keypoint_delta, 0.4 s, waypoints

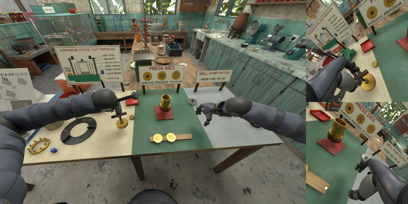R 275 456 359, 0 100 0, -12 0 99, 64, tips 15 7 124, 24 86 125, 6 86 125, -10 40 66, -21 39 59. L -179 417 354, 0 100 0, 35 0 -94, 9, tips 15 -35 124, 23 -59 125, 5 -58 125, -10 -42 56, -22 -41 52. Base. Camera 568, 0 68 73, 100 0 0

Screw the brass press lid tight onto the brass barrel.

R501500500501500496500500505t500500500i500500500r500500500l501500500 L585430541495500507505501491t503476490i498512496m500512495r500500500l501500500 B500500500
